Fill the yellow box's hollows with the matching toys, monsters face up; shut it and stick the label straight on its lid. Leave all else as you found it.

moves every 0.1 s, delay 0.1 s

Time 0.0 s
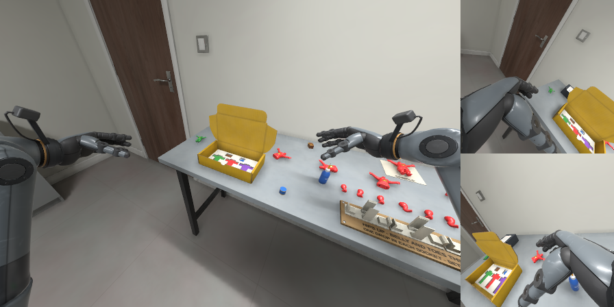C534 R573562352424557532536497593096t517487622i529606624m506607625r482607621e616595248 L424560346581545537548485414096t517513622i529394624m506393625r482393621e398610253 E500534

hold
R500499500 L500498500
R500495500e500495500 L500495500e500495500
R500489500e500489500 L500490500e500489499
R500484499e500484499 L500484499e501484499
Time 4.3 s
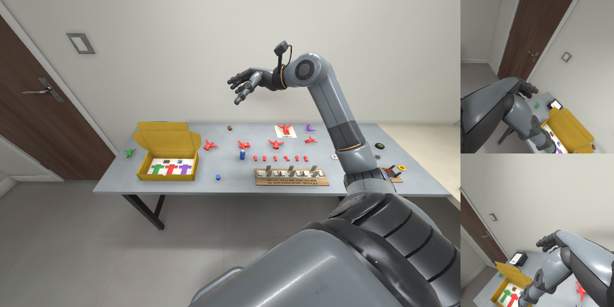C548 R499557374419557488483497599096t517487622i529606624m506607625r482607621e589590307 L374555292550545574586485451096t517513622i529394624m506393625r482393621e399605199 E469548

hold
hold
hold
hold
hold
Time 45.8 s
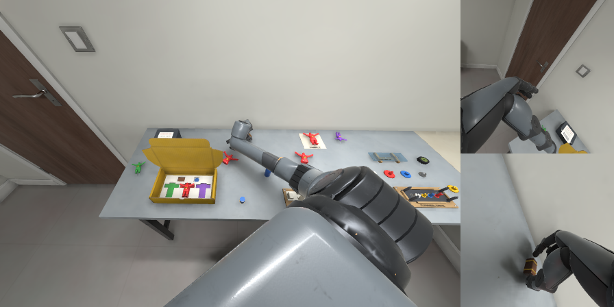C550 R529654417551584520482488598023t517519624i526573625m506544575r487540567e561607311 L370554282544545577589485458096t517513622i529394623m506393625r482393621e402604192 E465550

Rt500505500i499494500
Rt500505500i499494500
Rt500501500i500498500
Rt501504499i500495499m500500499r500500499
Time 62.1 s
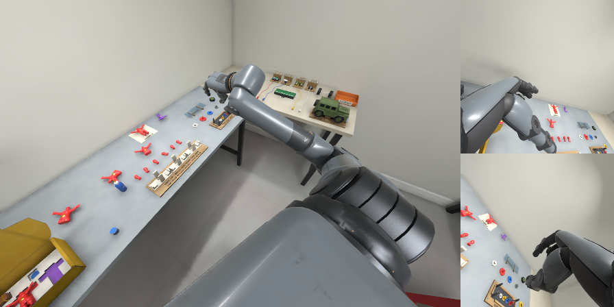C550 R486581394490582556421460546025t517517624i526575625m506544574r487540566e579592316 L370554283544545578589485458096t517513622i529394623m506393625r482393621e402605193 E465550

R501500501 B547497429
B551496421
R501502502 B554495419
B557495417
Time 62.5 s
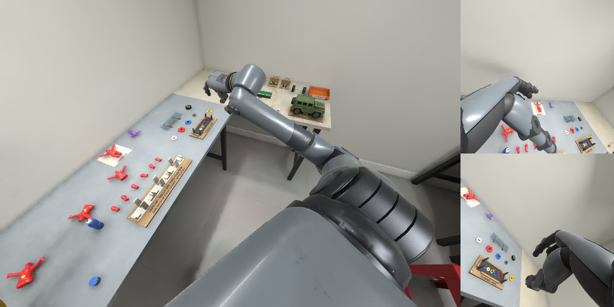C550 R487581394490582556421460546025t517517624i526575625m506544574r487540566e579592316 L370554283544545578589485458096t517513622i529394623m506393625r482393621e402604193 E465550

B558495417
B558495418
R501500500 B557494419
B556495422
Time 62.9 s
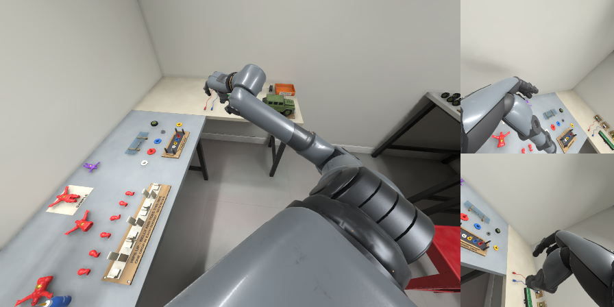C550 R487581394490583556421460546025t517517624i526575625m506544574r487540566e580592315 L370554283544545577589485458096t517513622i529394623m506393625r482393621e402604192 E465550

B553495428
B549496435
R500499499 B545496441
B540497449
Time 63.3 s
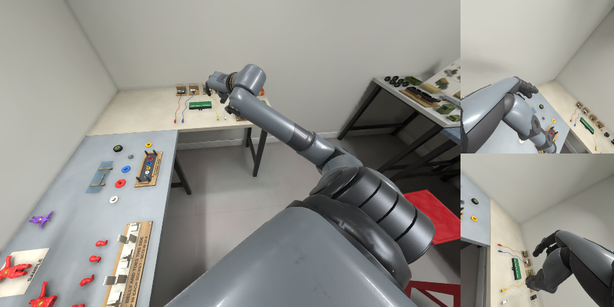C550 R487582394490583555421460546025t517517624i526575625m506544574r487540566e580592315 L370554283544546577589485458096t517513622i529394623m506393625r482393621e402604192 E465550

B533497458
L501499498 B526498467
R500498498 L501499497 B519498476
R500498497 L501499496 B511498487
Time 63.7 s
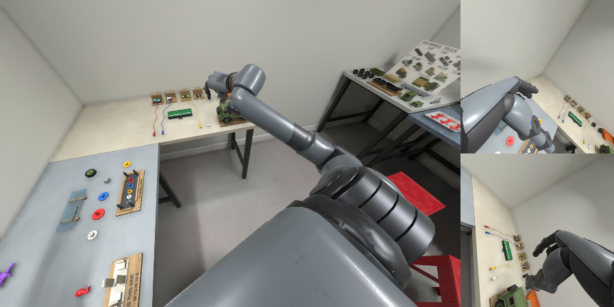C550 R487582394490583555421460546025t517517624i526575625m506544574r487540566e579592315 L370554283544546577589485458096t517513622i529394623m506393625r482393621e402604191 E465550

R499498497 L500499496
L500499496
hold
hold
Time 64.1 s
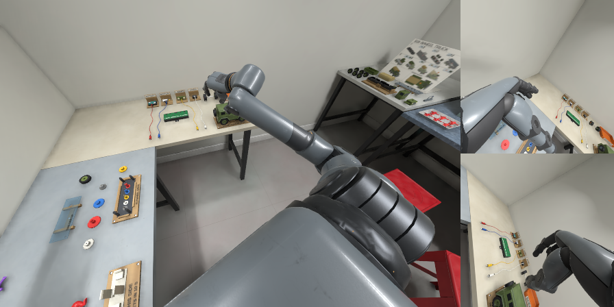C550 R486581394490583555421460546025t517517624i526575625m506544574r487540566e579592316 L370554282544546577589485458096t517513622i529394623m506393625r482393621e402604192 E465550

hold
hold
hold
hold
